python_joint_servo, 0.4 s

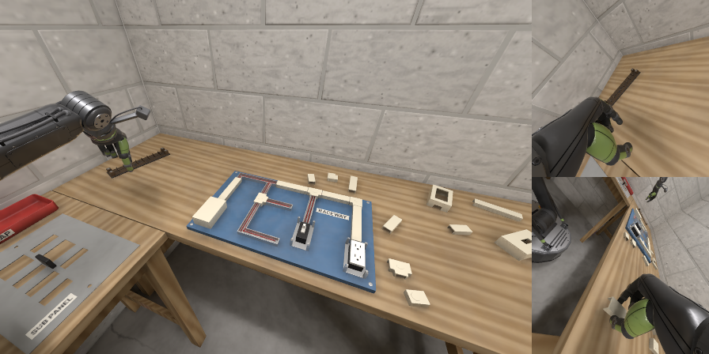R joints 87 102 -96 62 139 -84 -121, 284 -644 43, 30 -5 -95, 34 94 6, 11, tips 15 29 124, 16 65 125, 6 44 68, -10 40 60, -21 40 54. L joints 108 65 -101 78 66 -75 55, 562 512 153, 0 1 -100, -76 -65 -1, 22, tips 15 -21 124, 15 -73 125, 6 -43 74, -10 -40 66, -21 -39 59. Torso joints 368. Base. Camera 107 12 492, 79 13 -60, 16 -99 0
right.servo_j([1.511, 1.780, -1.676, 1.084, 2.423, -1.468, -2.116])
right.gripper.move(0.011)
right.move_thumb(0.015, 0.029, 0.124)
right.move_index(0.016, 0.065, 0.125)
right.move_middle(0.006, 0.044, 0.068)
right.move_ring(-0.010, 0.040, 0.060)
right.move_little(-0.021, 0.040, 0.054)
left.servo_j([1.885, 1.142, -1.757, 1.365, 1.153, -1.301, 0.958])
left.gripper.move(0.022)
left.move_thumb(0.015, -0.021, 0.124)
left.move_index(0.015, -0.073, 0.125)
left.move_middle(0.006, -0.043, 0.074)
left.move_ring(-0.010, -0.040, 0.066)
left.move_little(-0.021, -0.039, 0.059)
torso.move(0.368)
base.move(0.000, 0.000, 0.000)

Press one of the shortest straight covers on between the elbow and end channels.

right.servo_j([1.565, 1.822, -1.575, 1.448, 2.327, -1.486, -1.950])
right.gripper.move(0.000)
right.move_thumb(0.016, 0.040, 0.121)
right.move_index(0.017, 0.054, 0.122)
right.move_middle(0.007, 0.044, 0.064)
right.move_ring(-0.010, 0.041, 0.058)
right.move_little(-0.021, 0.040, 0.053)
left.servo_j([1.886, 1.141, -1.756, 1.364, 1.153, -1.303, 0.957])
